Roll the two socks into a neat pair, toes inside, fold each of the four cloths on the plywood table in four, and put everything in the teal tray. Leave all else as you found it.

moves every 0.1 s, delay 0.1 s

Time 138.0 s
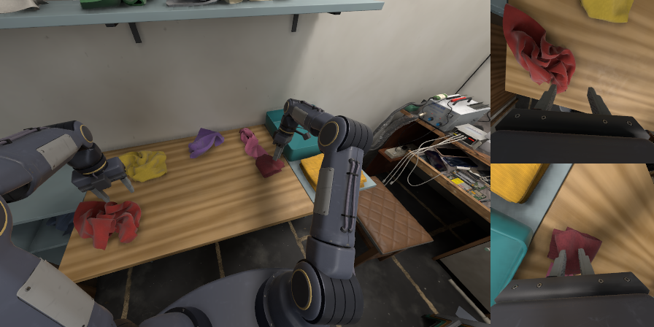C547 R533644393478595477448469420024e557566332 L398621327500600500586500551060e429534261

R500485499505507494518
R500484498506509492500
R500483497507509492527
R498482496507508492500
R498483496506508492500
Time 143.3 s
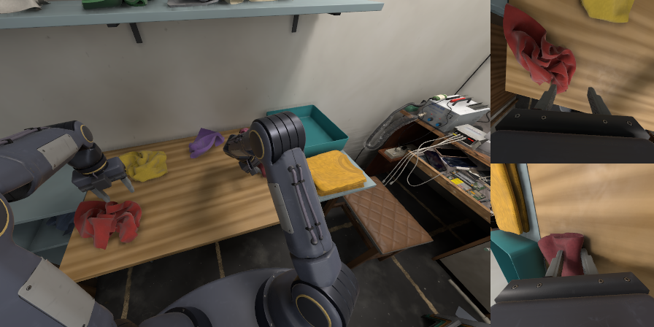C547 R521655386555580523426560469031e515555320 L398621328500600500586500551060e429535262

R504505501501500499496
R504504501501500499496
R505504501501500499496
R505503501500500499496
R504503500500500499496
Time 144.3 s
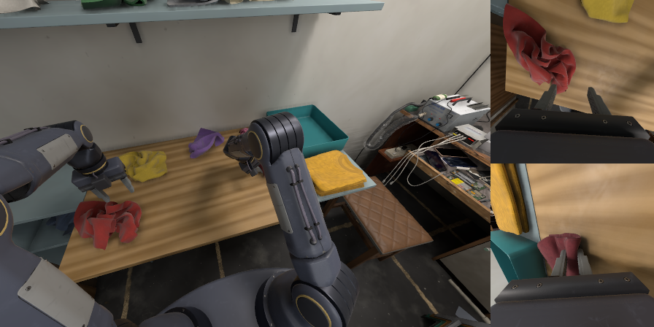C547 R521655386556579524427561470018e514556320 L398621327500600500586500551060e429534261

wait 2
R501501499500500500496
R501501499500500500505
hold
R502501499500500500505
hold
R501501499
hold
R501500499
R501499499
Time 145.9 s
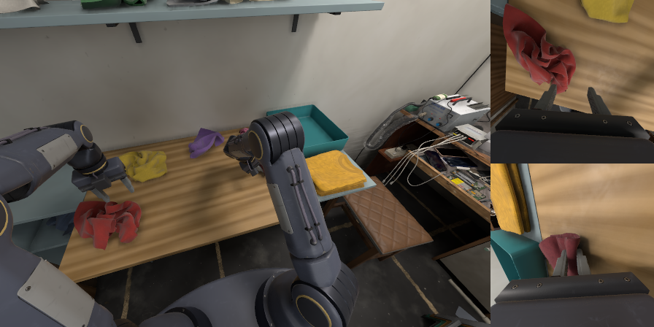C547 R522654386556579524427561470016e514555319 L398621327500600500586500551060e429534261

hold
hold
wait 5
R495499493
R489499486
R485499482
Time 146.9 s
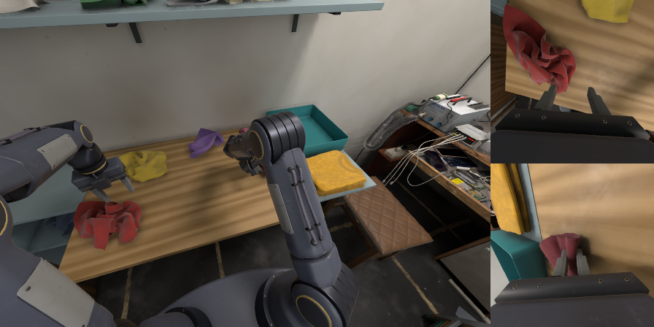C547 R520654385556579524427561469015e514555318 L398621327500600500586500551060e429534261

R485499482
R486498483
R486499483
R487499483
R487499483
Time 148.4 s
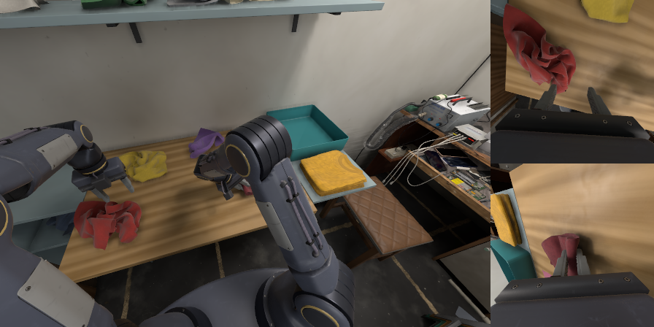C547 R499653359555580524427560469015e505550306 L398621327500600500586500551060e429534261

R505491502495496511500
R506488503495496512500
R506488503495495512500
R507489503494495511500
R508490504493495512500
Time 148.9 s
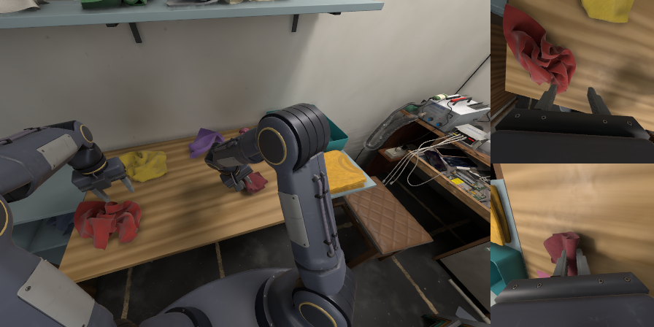C547 R501648360536591520419541457015e523542306 L398621327500600500586500551060e429534261

R508492504492494512500
R509492505492493512500
R509492506492493512505
R510493506492493513500
R510494506492493513500
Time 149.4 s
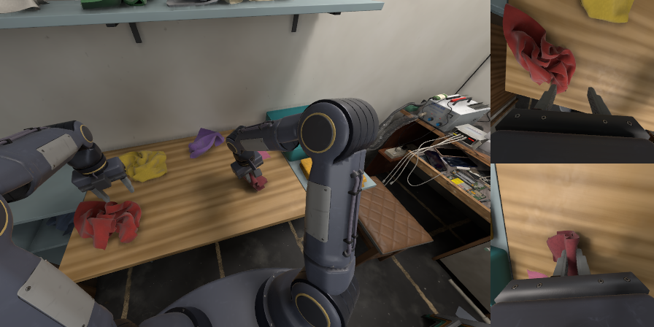C547 R505644363516598509419518445015e536541308 L398621327500600500586500551060e429534261

R511496507492493513500
R510497507491493512500
R511499507490493511500
R510500507490493511500
R510501506490494511500
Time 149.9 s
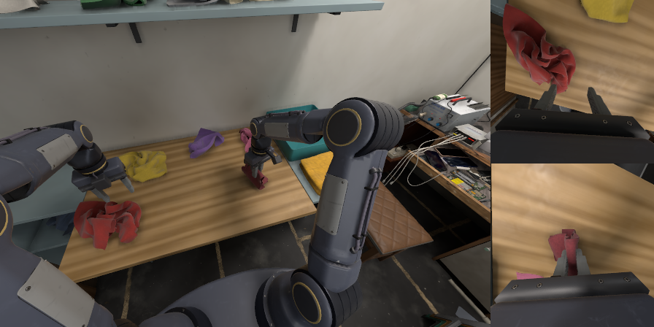C547 R511642367492599492426488434015e550545314 L398621327500600500586500551060e429534261

R511502507490494511500
R512503507490494510500
R511503507490494510500
R510504506489494511500
R509504506489495510500
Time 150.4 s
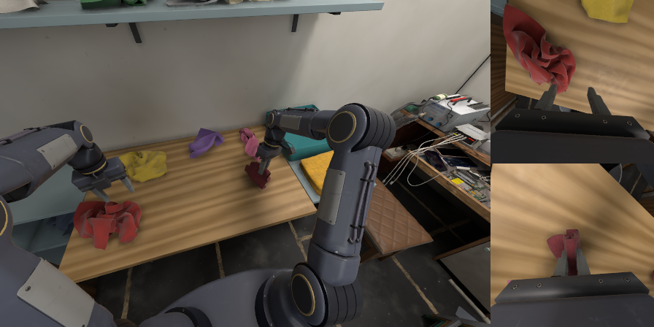C547 R516644372475592471439462431014e556555324 L398621327500600500586500551060e429534261

R509505506490495509500
R508505505490496508500
R508506504490496508500
R507506504490496508500
R506507504490496508500
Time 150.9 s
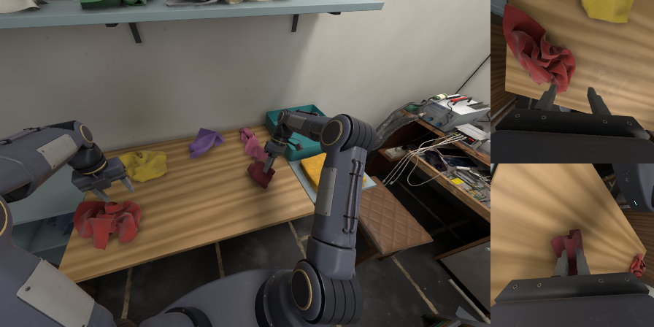C547 R520646375465582454450442435014e558566332 L398621327500600500586500551060e429534261

R506507503491496507500
R504505501494498504500
hold
hold
hold
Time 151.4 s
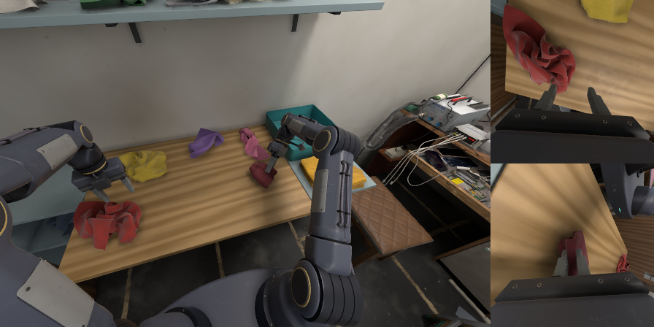C547 R523649376460571442460430442014e558577339 L398621327500600500586500551060e429534261

hold
hold
R499499499
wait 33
R501501500
R501502500
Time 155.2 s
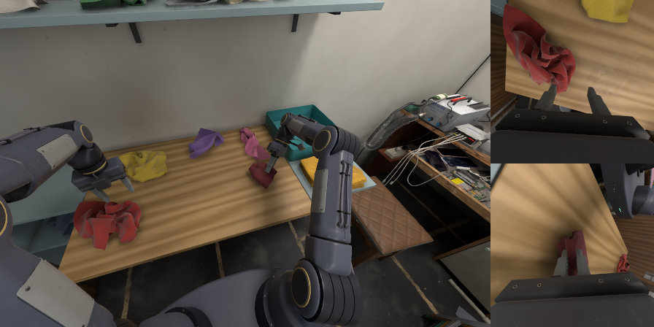C547 R523649376460571442460430441014e558577339 L398621327500600500586500551060e429534261

R502503500
R502502500
R501501500
hold
hold
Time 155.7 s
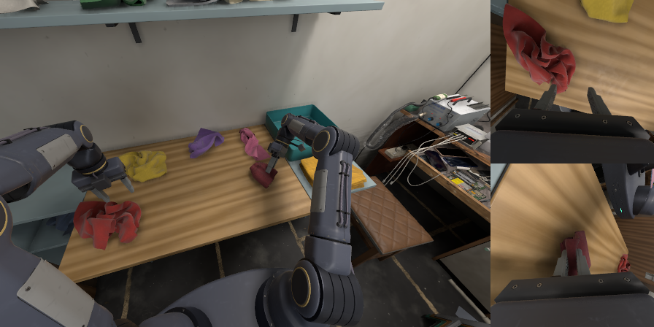C547 R523650377460571442460430441014e558578339 L398621327500600500586500551060e429534261

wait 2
R499499498500500500509
R498499496500500500510
R498498496500500500507
R499498497500499500514
R500497498
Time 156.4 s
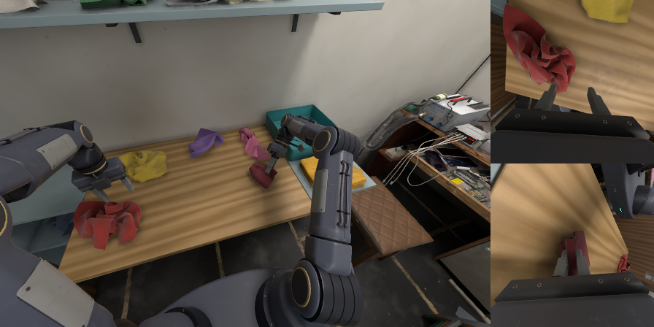C547 R523650376460571442460430441025e558577339 L398621327500600500586500551060e429534261

R500496499
R502494502
R504492506
R507489509
R509486511
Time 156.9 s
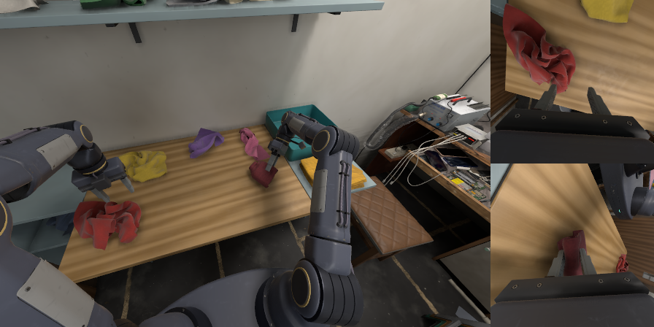C547 R524647378461571442460430441028e558578339 L398621327500600500586500551060e429534261

R509485511
R506486508501501499508
R503487502505501496500
R501486498509502493516
R500486496511502491500
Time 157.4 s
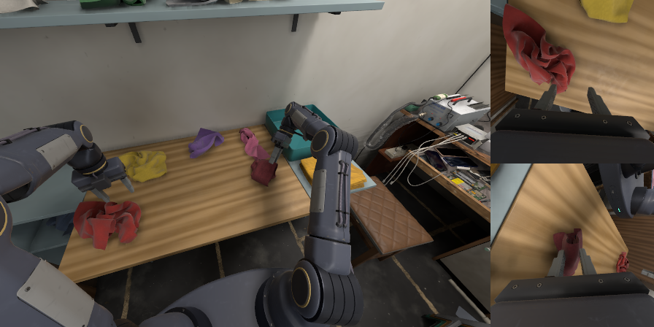C547 R527641382462575446457434439029e557578339 L398621327500600500586500551060e429534260

R500486495511503490517
R499487495511503490500
R499487495511502491508
R499490496510502491500
R499492496511503491510
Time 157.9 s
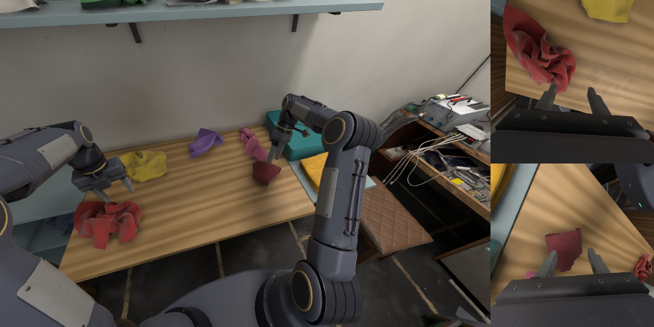C547 R527634380476591466443458429060e556558326 L398621327500600500586500551060e429534261

R496494496511505490500
R493495496512507490510
R488496496512507490500
R486497496512508490510
R483498496512508490500
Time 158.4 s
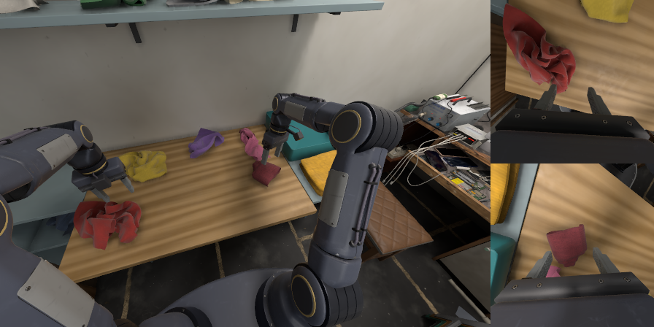C547 R523632379489598486431482430087e554549317 L398621327500600500586500551060e429534261

R482498496511507490500
R487498497508504494500
R496499498
hold
hold
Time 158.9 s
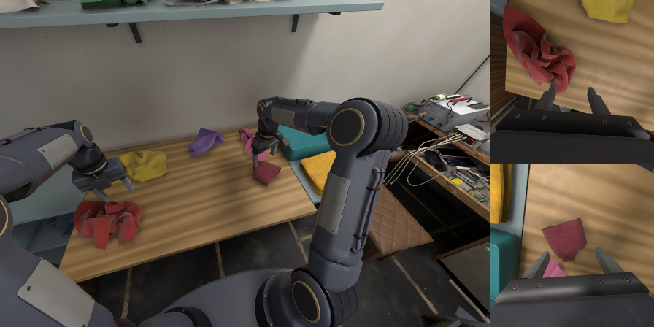C547 R517631377499600500424499435090e549544311 L398621327500600500586500551060e429534261

hold
R503500505500507500491
R505500512500514500482
R506501515500516500500
R506502515500516500481
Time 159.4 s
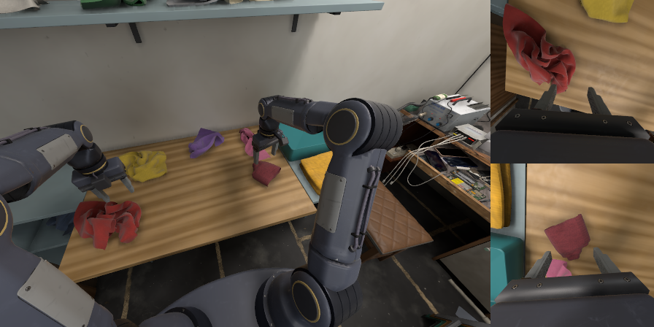C547 R519632381499600500417499445075e548544313 L398621327500600500586500551060e429534261

R506502515500517500500
R506503515500517500491
R506503515500517500500
R506504515500516500491
R505505516500516500500
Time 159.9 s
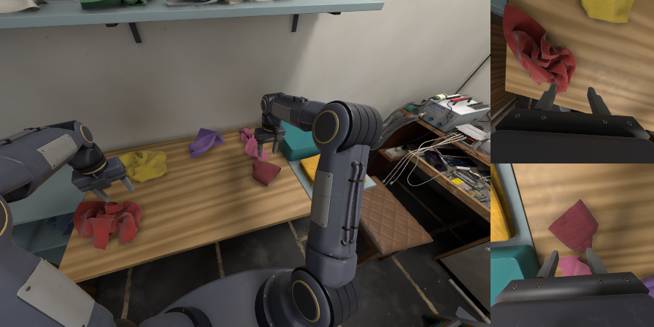C547 R522633389499600500404499473048e545548318 L398621327500600500586500551060e429534261

R505506516501517500496
R504507516501516500500
R504508516500516500496
R504511516500516500500
R504515517500516500495
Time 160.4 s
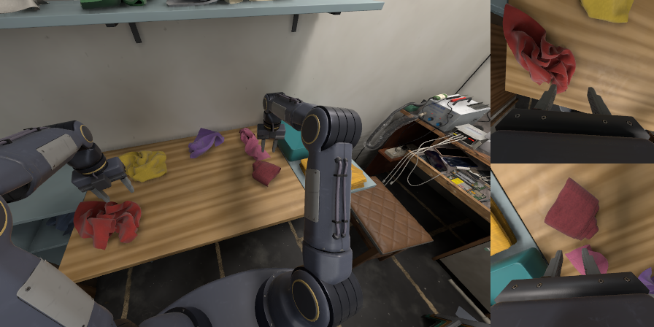C547 R524638399499600500400499506037e542556326 L398621327500600500586500551060e429534261

R503517517501515500500
R503519517501515500496
R503521517500516500500
R503521516500515500500
R501514510500510500500
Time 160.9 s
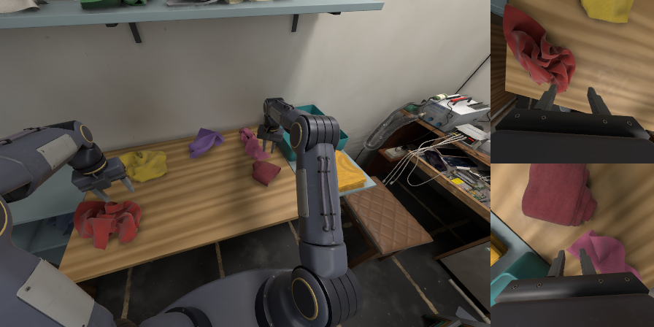C547 R525649409499600500406499534028e538567335 L398621327500600500586500551060e429534261

R500503503501503500500
hold
hold
R500504499
R500509500500499501500
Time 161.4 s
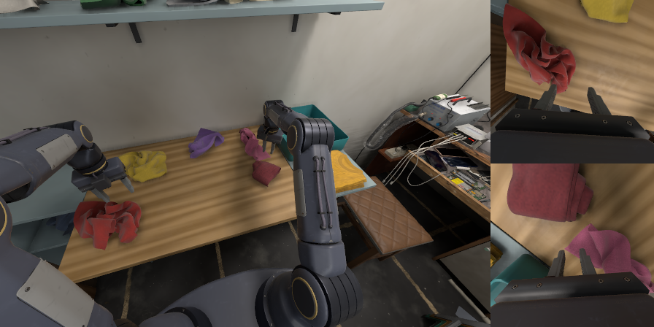C547 R525650410499600501407499536028e538568335 L398621327500600500586500551060e429534261

R500511500501498502500
R500511500501498502497
R500510500
R500510500501499501497
R500505500501499501500
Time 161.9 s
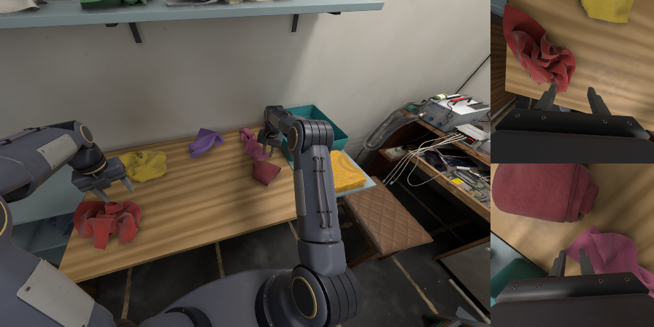C547 R525657410497600502406496534025e539570337 L398621327500600500586500551060e429534261

R500501499
hold
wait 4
R500501499
R500502499
R500502499
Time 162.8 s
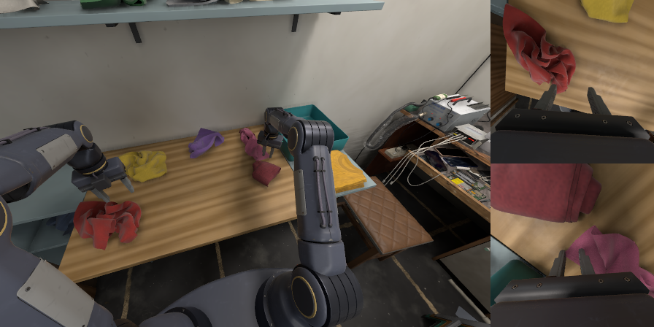C547 R525658410496600502406496533025e539570337 L398621327500600500586500551060e429534261

R500502499
R500503499
hold
R500502499
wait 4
R500502499500500501497
R499502499
hold
R498502500
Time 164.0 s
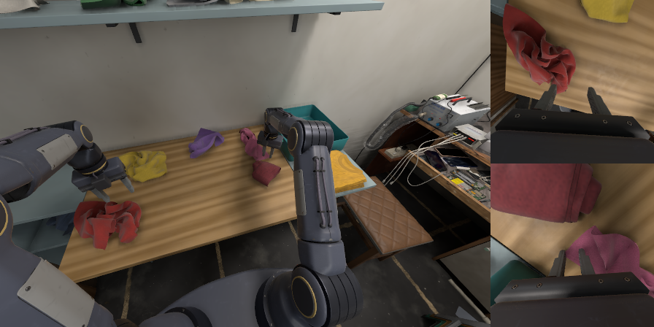C547 R525658410496600502406496533025e539570337 L398621327500600500586500551060e429534261

R498502500500500500488
R497502500
R497501500500500501497
hold
R498501499500500500497
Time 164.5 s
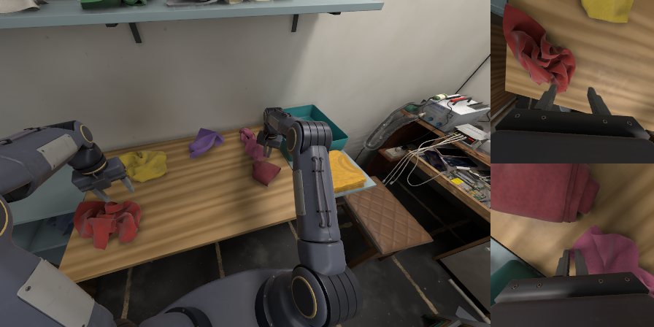C547 R524658411496600502406496533010e538571337 L398621327500600500586500551060e429534261

R498502499
R497502499500499501495
hold
R498501500
hold
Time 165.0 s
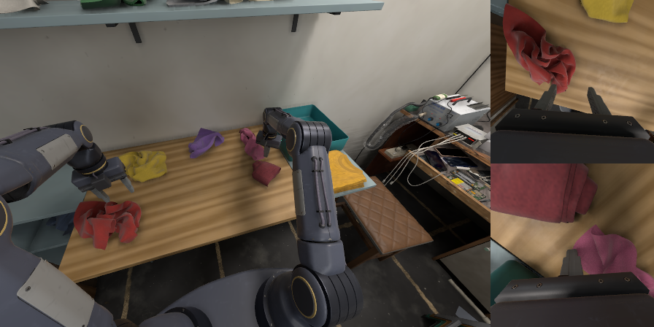C547 R524658411496600502406496533000e538571338 L398621327500600500586500551060e429534261

R499502499
hold
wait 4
R499497499499501497500
R499493499498501495510
R499491499
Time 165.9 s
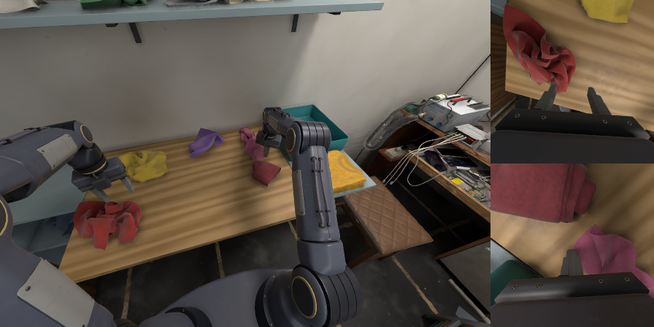C547 R523658411498600501406497533000e537572338 L398621327500600500586500551060e429534261

R500493499499499499519
R498494500500499500500
R496496500500499500518
R494496501
R493497501500499500510
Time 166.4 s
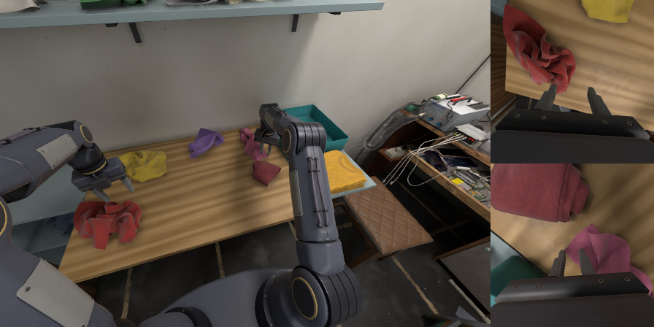C547 R522655411501600500405501532028e535572338 L398621327500600500586500551060e429534261

R491497502
R492498501
R495499500
hold
R500499500
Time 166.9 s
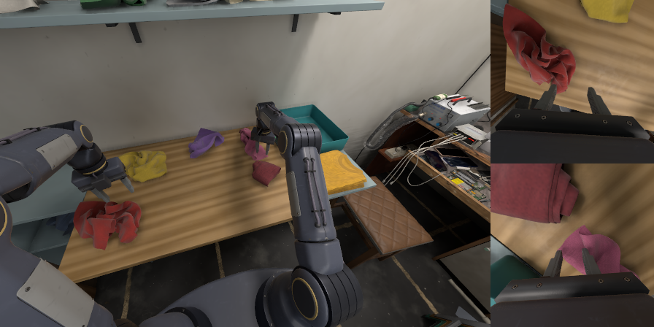C547 R519654412501600500405501532038e533573338 L398621327500600500586500551060e429534261

hold
hold
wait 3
R501499498
hold
R501499499
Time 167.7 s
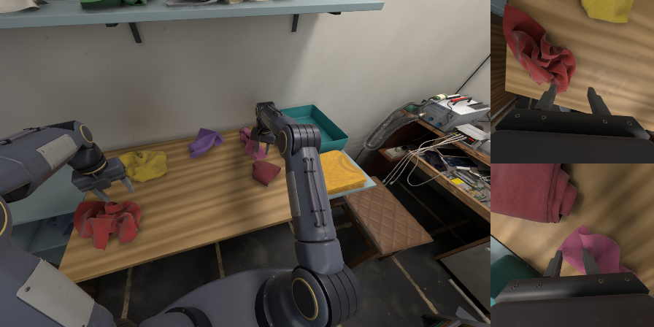C547 R519654412501600499405501532038e533574338 L398621327500600500586500551060e429534261

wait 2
R501501499
R502503498
R503505498
R503504498
R503505498
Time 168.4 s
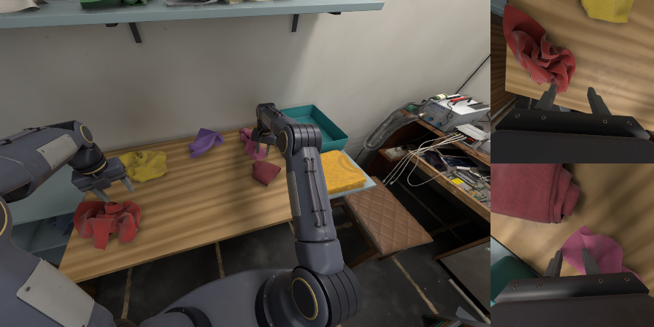C547 R519655412501600500405501532038e534574338 L398621327500600500586500551060e429534261

R503504498
hold
hold
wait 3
R500501499
R500502499
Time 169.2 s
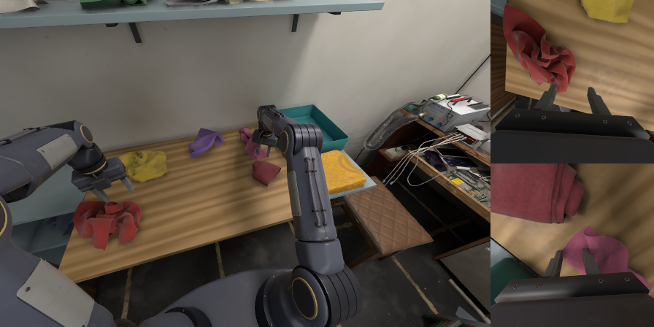C547 R520657412501600500405501532038e534574339 L398621327500600500586500551060e429534261

R500503499
R500503499
R500503499
R500503499
hold
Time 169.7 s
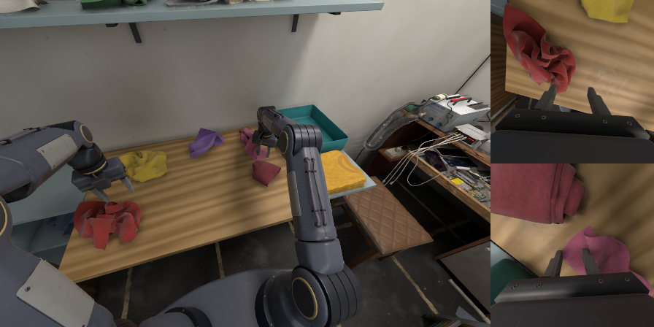C547 R520658412500600500405500532038e534574339 L398621327500600500586500551060e429534261

R500503499500500500500
hold
hold
hold
R500503499500500500495
R500502499
R500502499500500500495
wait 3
R501503498500500500494
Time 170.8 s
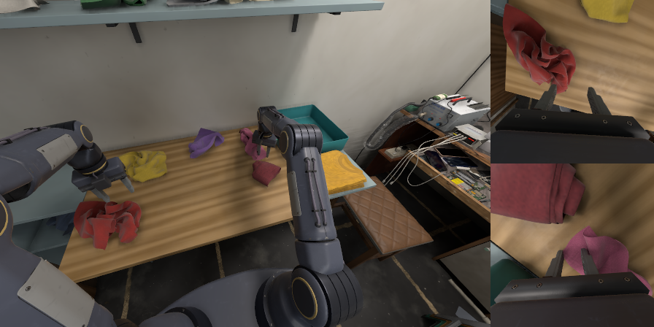C547 R520658412500600500405500532034e534574339 L398621327500600500586500551060e429534261

hold
hold
R500502499
R500502499500500500495
R500503498
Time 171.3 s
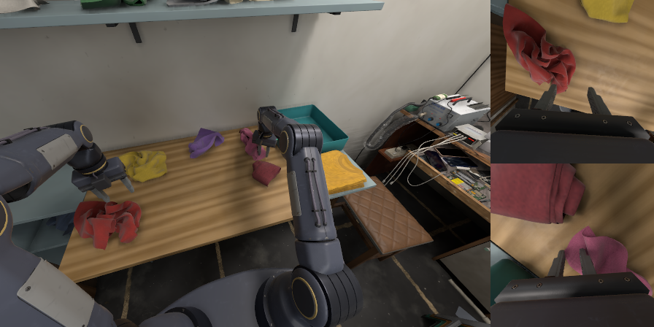C547 R520658412500600500405500532024e534574339 L398621327500600500586500551060e429534261

hold
hold
R501503498499500500495
hold
hold
